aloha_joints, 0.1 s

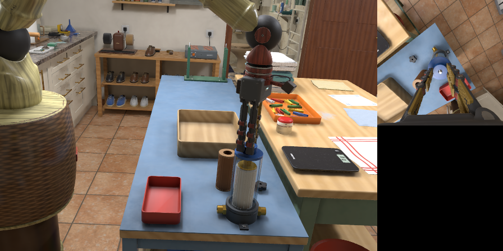R joints 31 34 23 66 0 56 -163, 645 -362 230, 0 0 -100, -74 -67 0, 38. Torso joints 302. Base. Camera 241 -1096 597, 28 88 -37, 96 -28 5
[0.533, 0.599, 0.404, 1.147, 0.001, 0.983, -2.836, 0.29, 0.302, 0.000, 0.000, 0.000]

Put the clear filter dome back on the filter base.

[0.533, 0.598, 0.406, 1.150, 0.001, 0.979, -2.836, 0.21, 0.302, 0.000, 0.000, 0.000]
